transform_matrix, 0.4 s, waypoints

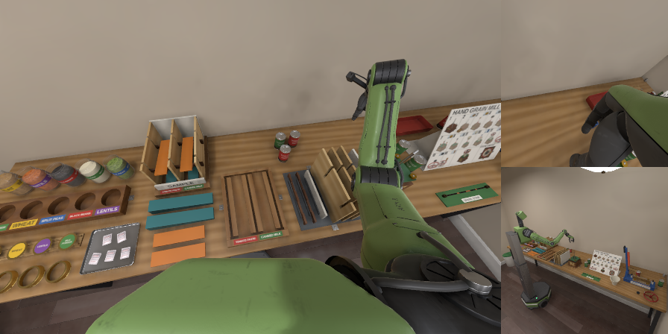R 636 -416 298, 0 1 -100, 71 -71 -1, 19, tips 15 23 124, 15 71 126, 6 44 74, -10 40 66. Base. Head 0 58. Camera 119 -1 736, 53 0 -85, 0 -100 0
matrix: 0.706 0.708 -0.005 0.636 0.708 -0.706 0.007 -0.416 0.002 -0.009 -1.000 0.298; gripper: 0.019; thumb: 0.015 0.023 0.124; index: 0.015 0.071 0.126; middle: 0.006 0.044 0.074; ring: -0.010 0.040 0.066
base: 0.000 0.000 0.000
head: 0.000 1.011

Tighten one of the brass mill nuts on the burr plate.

matrix: 0.709 0.705 -0.005 0.635 0.705 -0.709 0.007 -0.416 0.001 -0.009 -1.000 0.298; index: 0.015 0.071 0.125
base: 0.000 0.000 -0.096
